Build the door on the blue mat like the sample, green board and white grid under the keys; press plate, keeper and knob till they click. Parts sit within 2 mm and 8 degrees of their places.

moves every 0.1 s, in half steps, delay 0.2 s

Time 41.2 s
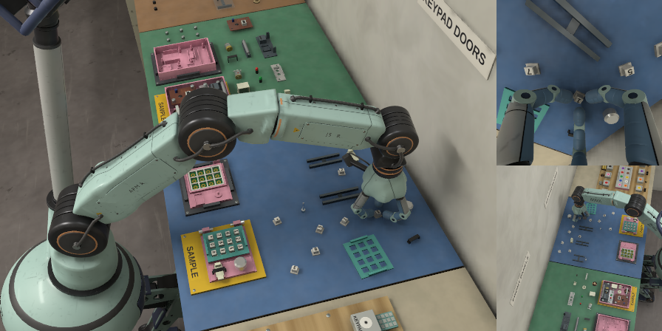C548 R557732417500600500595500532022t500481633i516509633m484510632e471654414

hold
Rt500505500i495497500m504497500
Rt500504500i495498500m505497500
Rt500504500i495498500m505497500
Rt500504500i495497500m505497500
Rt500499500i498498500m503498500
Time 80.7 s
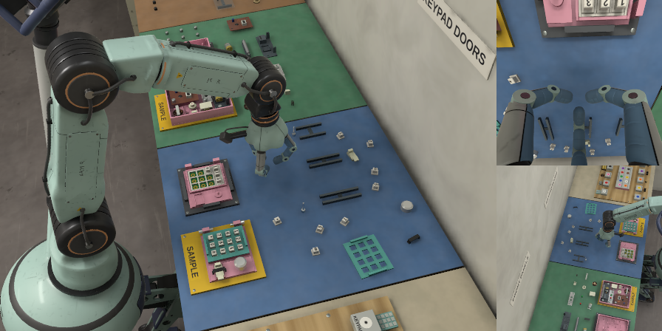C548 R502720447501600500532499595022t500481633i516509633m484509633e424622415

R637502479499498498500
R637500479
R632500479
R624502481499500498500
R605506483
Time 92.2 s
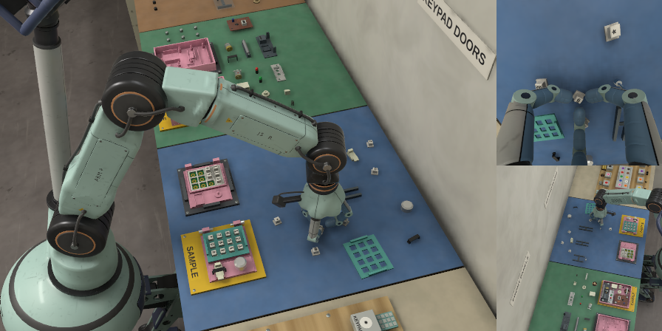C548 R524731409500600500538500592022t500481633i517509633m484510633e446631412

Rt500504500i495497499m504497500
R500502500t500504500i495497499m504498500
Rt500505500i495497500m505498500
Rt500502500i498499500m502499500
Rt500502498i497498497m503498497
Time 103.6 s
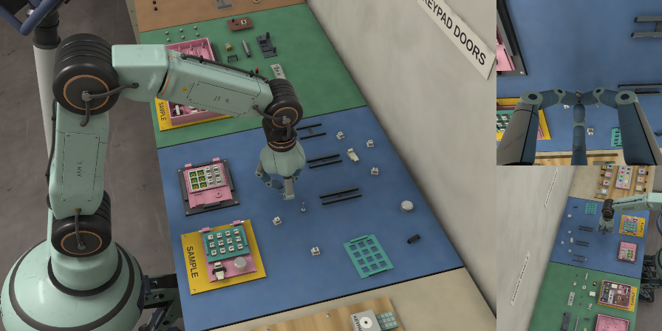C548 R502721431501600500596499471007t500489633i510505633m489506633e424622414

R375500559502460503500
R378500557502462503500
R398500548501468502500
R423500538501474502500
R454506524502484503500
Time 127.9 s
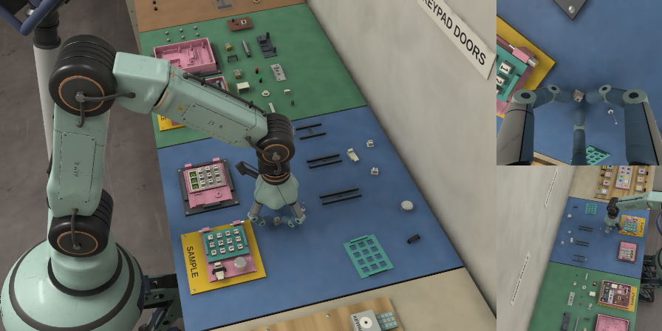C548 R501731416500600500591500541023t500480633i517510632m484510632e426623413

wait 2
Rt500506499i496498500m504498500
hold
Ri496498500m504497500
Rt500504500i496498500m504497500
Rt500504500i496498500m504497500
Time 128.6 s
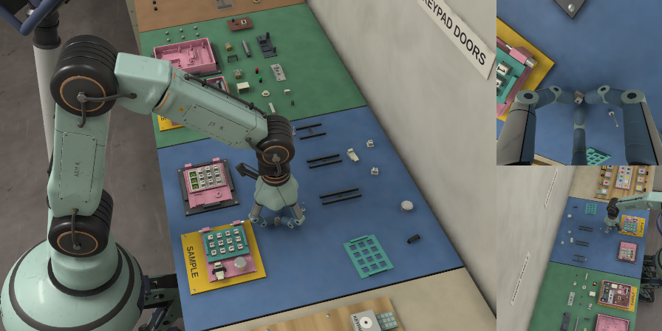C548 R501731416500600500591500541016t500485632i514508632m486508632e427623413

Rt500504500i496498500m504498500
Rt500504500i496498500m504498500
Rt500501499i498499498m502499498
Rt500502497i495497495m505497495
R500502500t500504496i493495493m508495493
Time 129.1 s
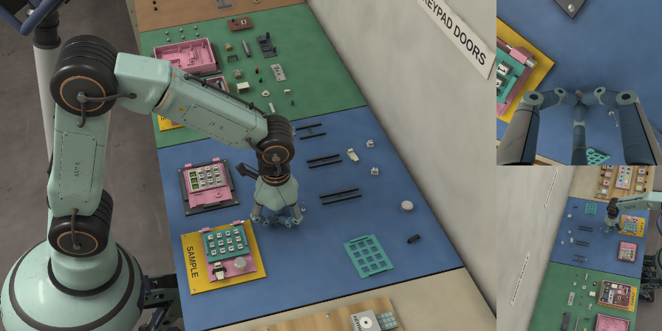C548 R501731416500600500591500541007t500490633i511506634m490506634e427623413

R500496500m508496494
R500486500i493496495
R500472500
R498462501
R486460508500490500500
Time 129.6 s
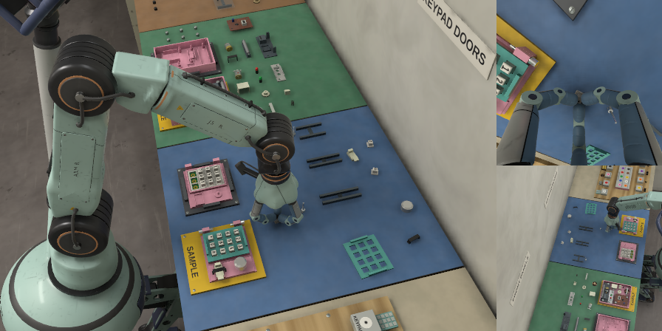C548 R501729416500600500591500541007t500489632i511506632m490505633e426623413

R469466522500474500500
R443476541500454500500
R415488561498434501500
R397496574498420501500
R389500580501412502500
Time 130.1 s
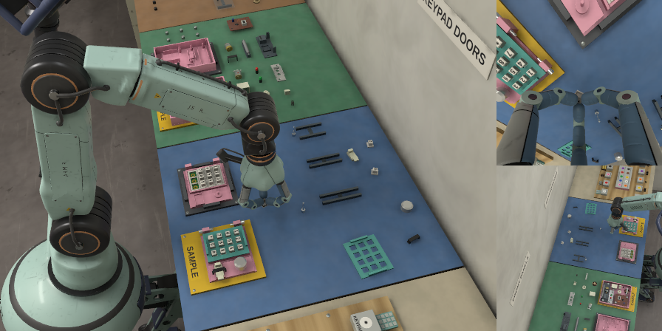C548 R492721422501600500578500563007t500489632i511506632m490505633e416620412

R386500582501408502500
R385500580501408502500
R399500573501420502500
R417500560502434503500
R441504542502452503500
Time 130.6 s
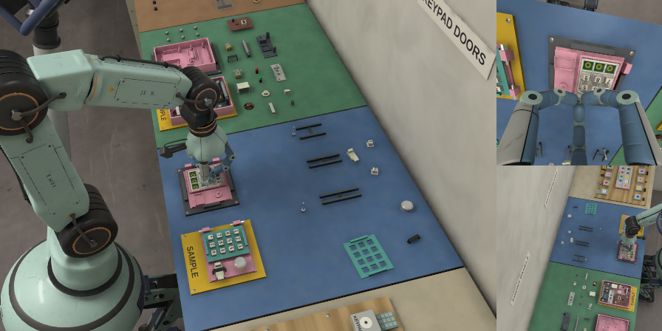C548 R462721444501600499508501600007t500489632i511506632m490505633e400619400

R467512523501474502500
R487518510
R497520504501498502500
R501516502
hold
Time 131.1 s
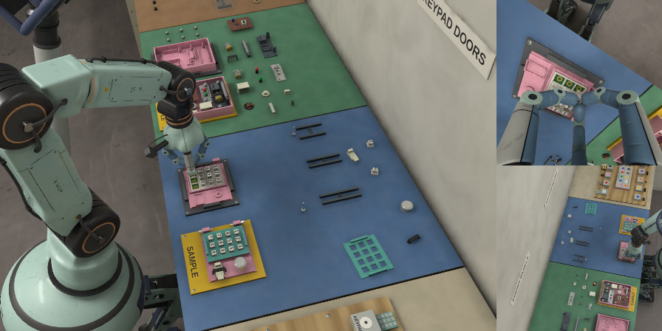C548 R452723452501600499478501598007t500489632i511506632m490505633e402619393

hold
hold
R500508500502500499500
R502516499
R502516499502502499500
R502510499
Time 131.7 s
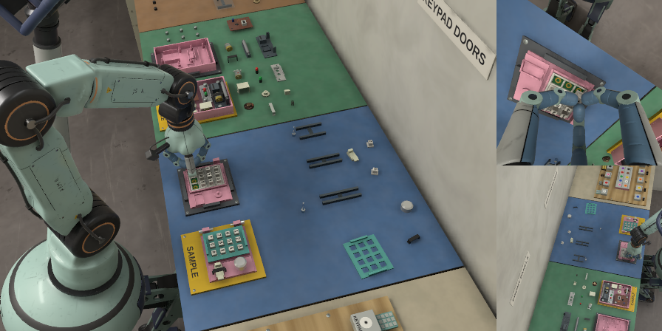C548 R452725452500600500478500597007t500489632i511506632m490505633e403619394

R499506498
R500504500
Ri492497495
hold
hold
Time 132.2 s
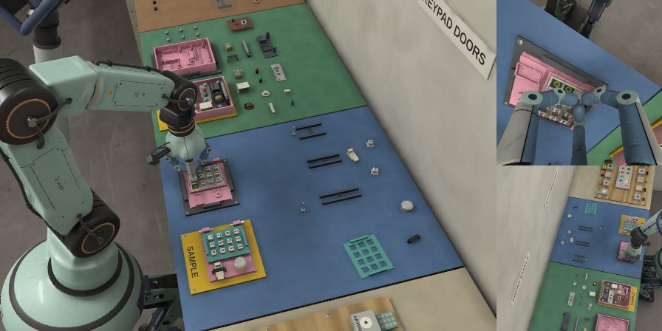C548 R452728452501600501479499598007t500489632i511506632m490505633e403619395

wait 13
Rt500503498i496498497m505498497
R500498500t500501500i499500500m501500500
R500494500t500498500i502501500m498501500
R500492500t500495500i504502500m496502500
R499488498t500492500i506503500m494504500
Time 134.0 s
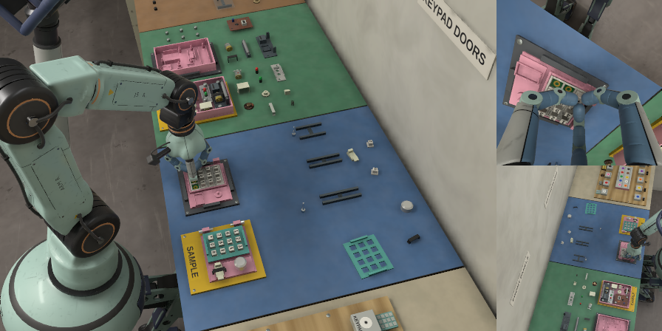C548 R452728452501600501479499598008t500489632i511506633m490506633e403619395

R499482498m495503500
R500474500
R505470502i501501500
R519480501500502500500
R538492499500504500500
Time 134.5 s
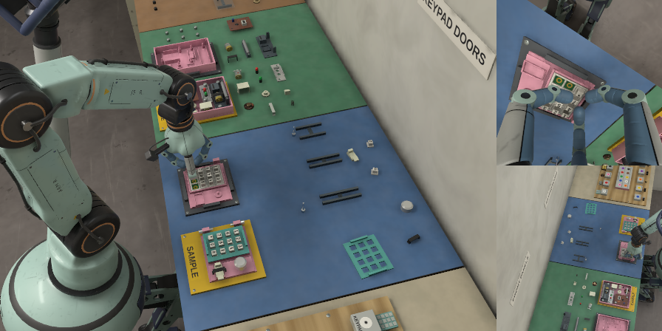C548 R452724451501600501479499598021t500481632i516509633m484509633e401619393

R572498498500508500500
R602498498500512500500
R621500499500514500500
R630500499499514498500
R632500498499516498500
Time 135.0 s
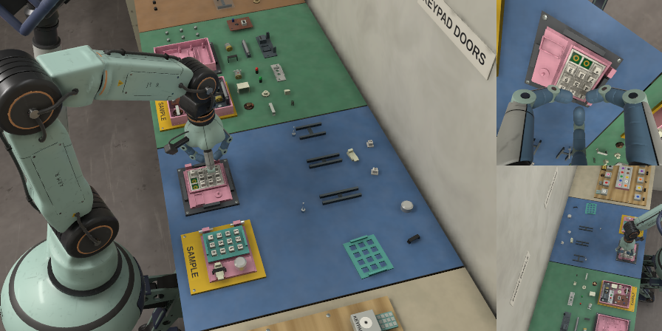C548 R467721451500600501484499599022t500481632i517509633m484509633e406619402

R632500498499516498500
R632502498499516498500
R632502498499516498500
R632500498499516498500
R630500499499514498500
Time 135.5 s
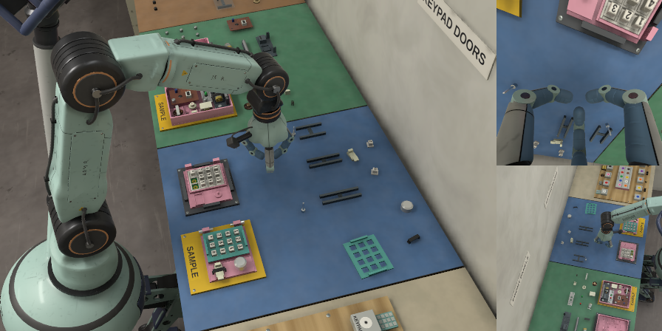C548 R502721450499600500499500600022t500481632i517509633m484509633e429624417

R632500499499514498500
R634502498501516497500
R630502499501516497500
R623502498499514498500
R598504500499512498500
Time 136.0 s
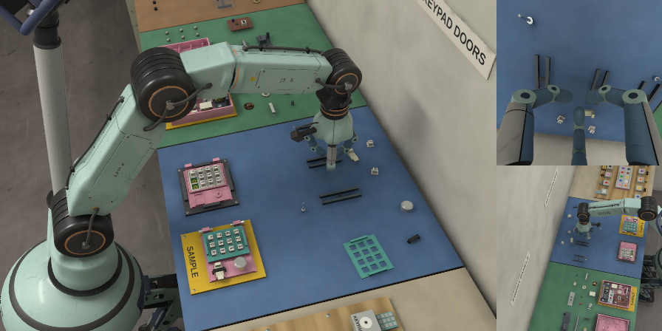C548 R537720449499600500513500599022t500481632i517509633m484509633e456640424

R573508500501508497500
R541518500501504497500
R516530500
R505530502
R503522501
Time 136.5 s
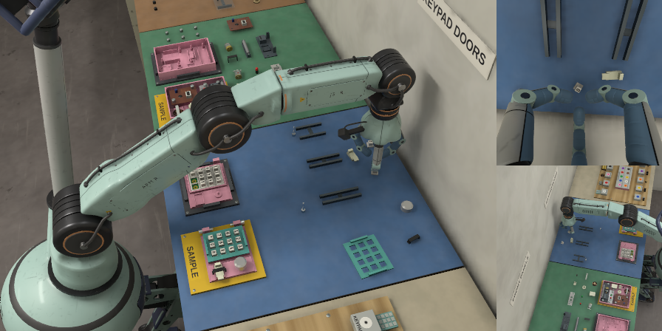C548 R561723449500600500522500598022t500481632i517509633m483509633e476664428

R501512502
hold
hold
hold
R500508500
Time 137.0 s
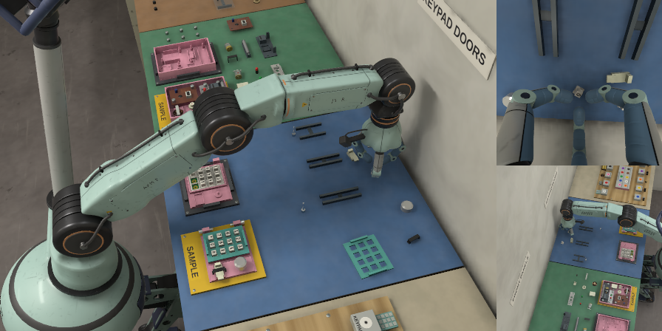C548 R561728449500600500522500598022t500481632i517509633m483509633e477665428

R500516500500502500500
R500518500
R500514500
R500508500
hold
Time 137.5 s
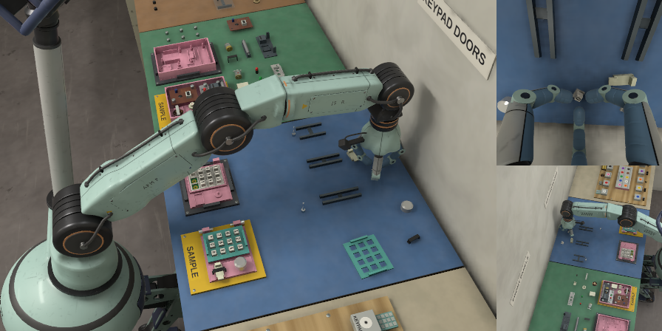C548 R561731449500600500523500597022t500481632i517509633m483509633e477665428

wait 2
Rt500505500i496498500m505498500
hold
R500502500t500505500i496498500m505497500
Rt500504500i496497500m504497500
Rt500504500i496497500m504497500
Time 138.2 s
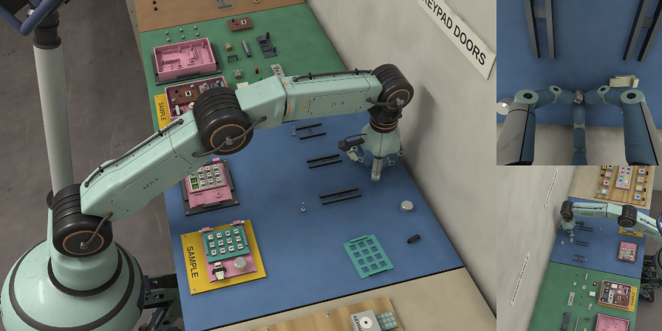C548 R561731449500600500523500597016t500484632i514508633m487508633e477665428

Rt500504500i495497500m505497500
Rt500504500i495498500m505497500
Rt500501498i497499497m503499497
Rt500503496i494497494m506497494
Rt500505495i492495493m508496493
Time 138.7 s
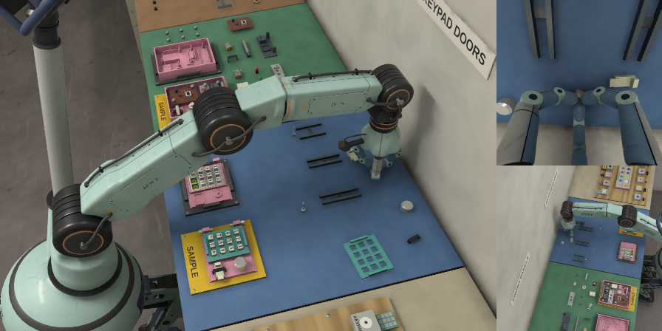C548 R561731449500600500523500597007t500489634i511506634m491505634e477665428

R500494500
R500484500
R500472500
R497462499500498500500
R486460499500492500500
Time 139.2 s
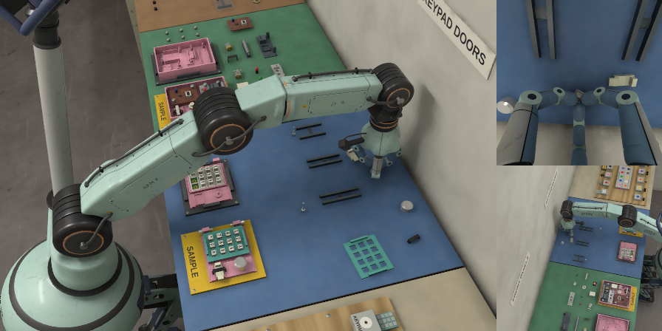C548 R561730449500600500523500597007t500488633i511506633m491505633e477665428

R467466498500482500500
R438474500500468500500
R409486498500452500500
R388496496500440500500
R379500497498436501500
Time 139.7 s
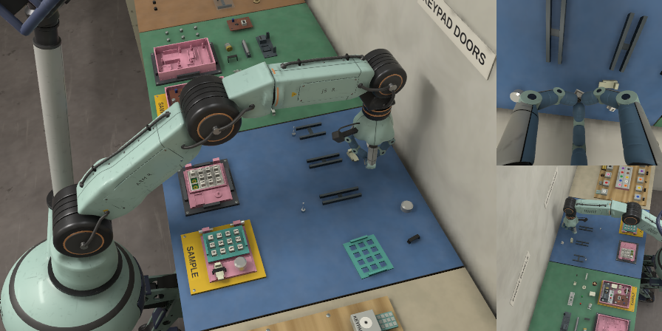C548 R554721449500600500509500600007t500488633i511506633m491505633e470654427

R373500498498434501500
R372500496498432501500
R372502496498432501500
R373502498499432503500
R376500496499434503500
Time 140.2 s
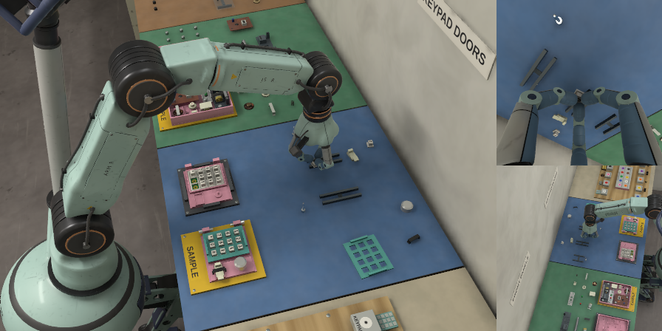C548 R522720448501600500451501587007t500488632i511506633m491505633e443631421

R376500496499434503500
R375500497499434503500
R375500497499434503500
R375500497501434502500
R375500497501434502500
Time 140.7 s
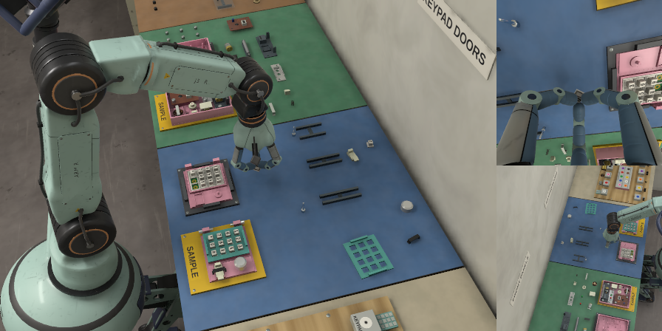C548 R488721447501600500409501541007t500488632i511506633m491505633e417620411

R391500497499442503500i493494494m508497494
R409500498499452503500
R440504499499466503500
R466512501499482503500
R487516501499494503500
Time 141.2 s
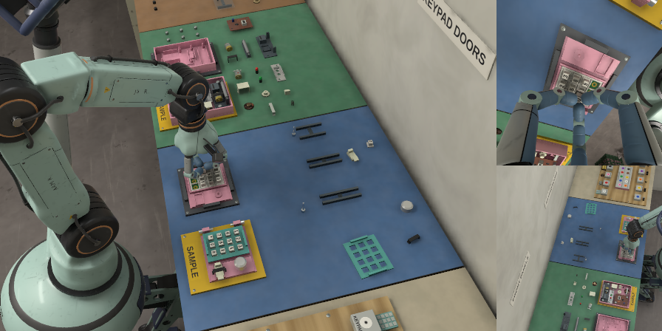C548 R457721447501600500401501487007t500488633i511506633m491505633e398619395

R498518501
R500514500500500500500
R500508500
hold
hold
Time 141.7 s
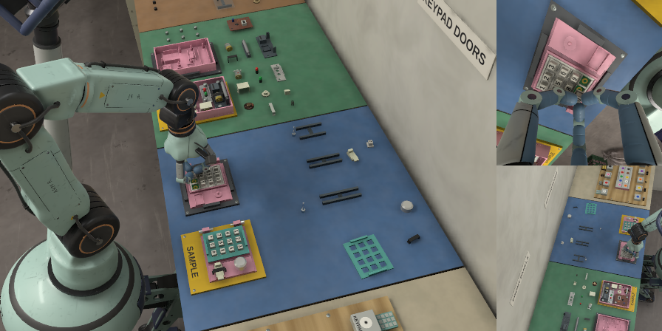C548 R453724447500600500402500478007t500488633i511506633m491505633e398619393

hold
R500508500501500502500
R500514500500502504500
R500514500
R500512500
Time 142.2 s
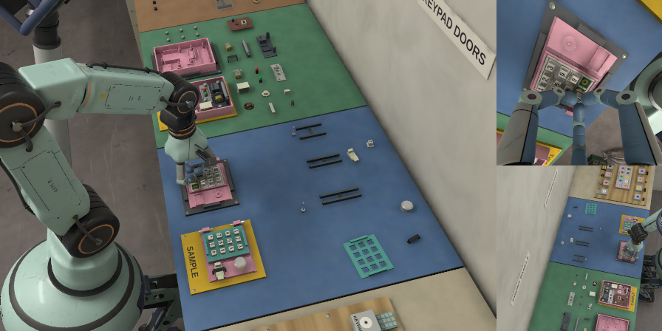C548 R453726447499600500402499478007t500488633i511506633m491505633e399619394

hold
R500504500
hold
hold
hold
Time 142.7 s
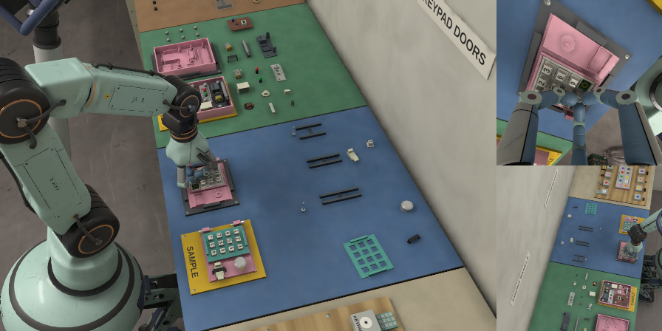C548 R452728447498600500402498479007t500488633i511506633m491505633e400619396

hold
hold
hold
hold
hold
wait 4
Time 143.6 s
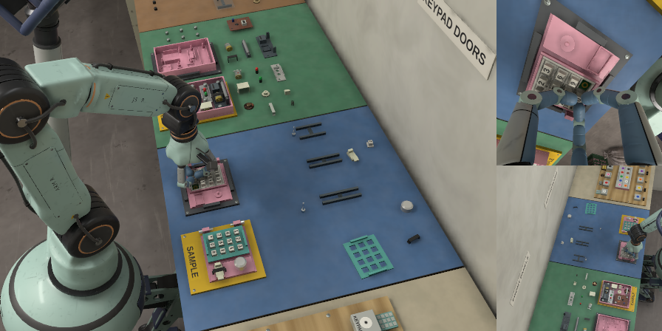C548 R452728447498600500402498479007t500488633i511506633m491505633e400619396

hold
hold
hold
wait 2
R500498500t500505497i494494495m506497496
Rt500502499i497498498m503499498
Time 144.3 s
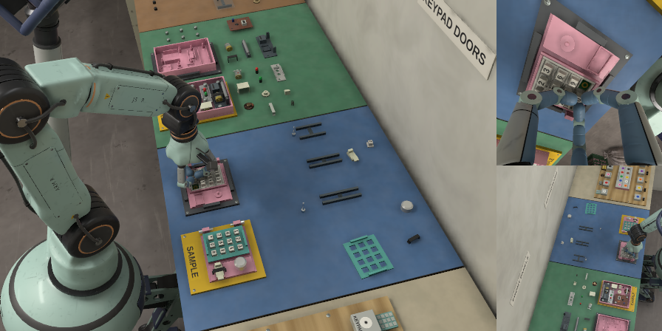C548 R452728447498600500402498479007t500488633i511506633m491505633e400619396

R500496500t500499500i501500500m499500500
R500492500t500497500i503502500m497502500
R500486500t500495500i505503500m495503500
R500482500t500494500i505504500m493504500
R500476500m495503500
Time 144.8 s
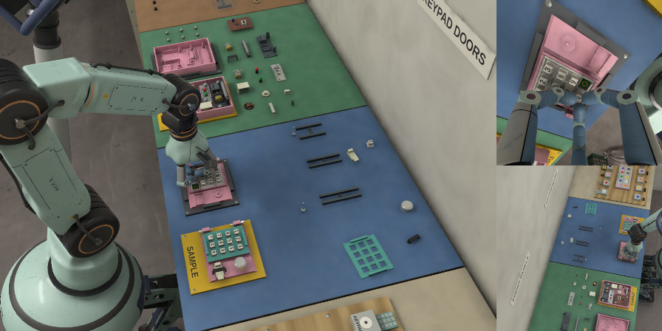C548 R453727447498600500402498479011t500486633i512506633m489506633e400619395

R503472501
R518478504500502500500
R540490510500506500500
R572498519501514497500
R600500524500520496500
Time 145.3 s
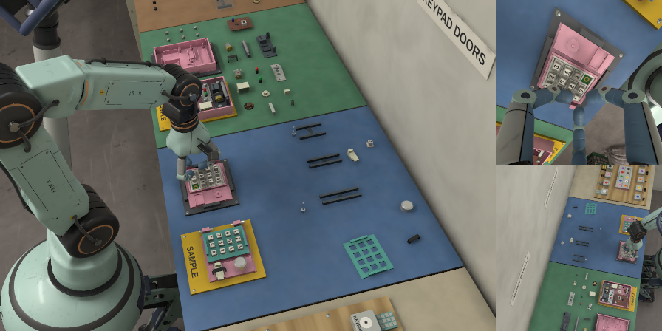C548 R455721447498600500402498480022t500481633i516510633m484509633e398619394

R620500527500522496500
R628500529503524496500
R631500530503524496500
R631500530502524495500
R634500531503526494500
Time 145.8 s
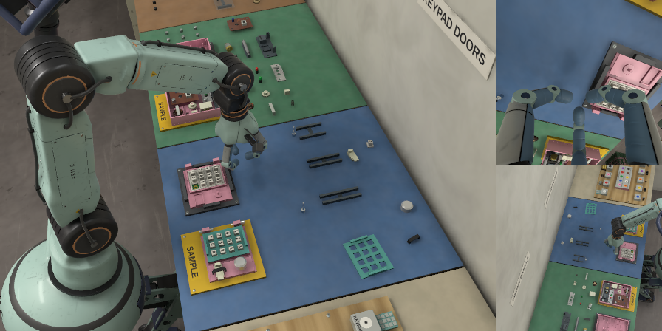C548 R485720454500600501400500499022t500481633i516510633m483509633e415620410

R634500531503526494500
R634500531502524495500
R632502532502524495500
R634502531503524494500
R631500530503524494500
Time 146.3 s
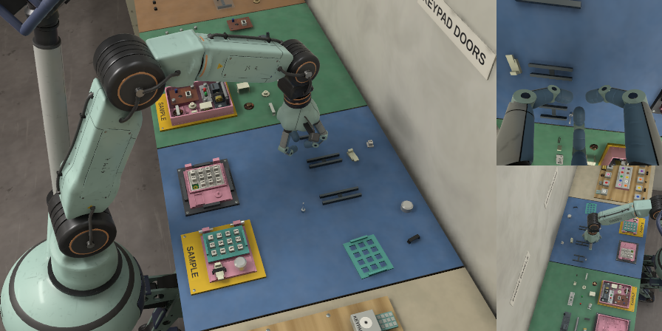C548 R521720462504600502403504522022t500481633i516510633m483509633e441630423

R627500530503524494500
R622502530504524495500
R600504524503518496500
R573510516503512496500
R541520512503508496500
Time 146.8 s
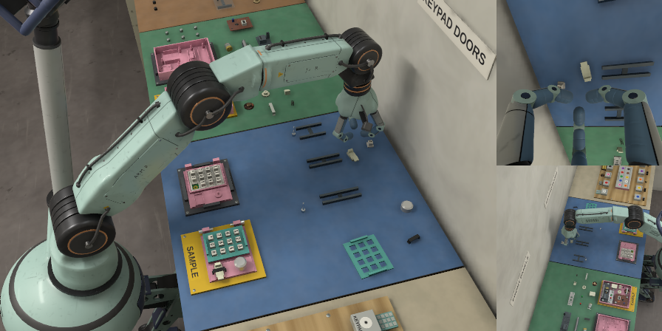C548 R555721470508600503410506543022t500481633i516510633m483509633e467653434

R517528506
R505528502
R502524499
R500514500
hold
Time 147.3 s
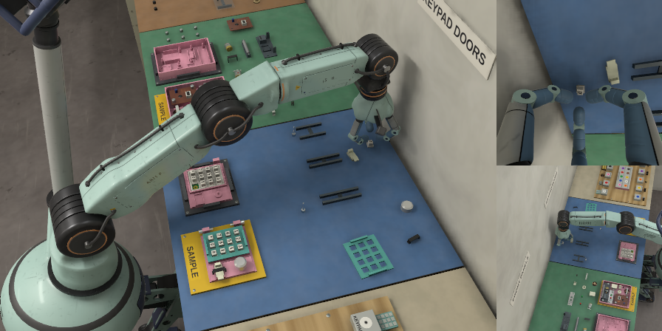C548 R563727471510599504412507547022t500481633i516510633m483509633e476668437

hold
hold
R501502502504540503500
R503504501506578503500
R503510501506574503500
R500514500505548502500
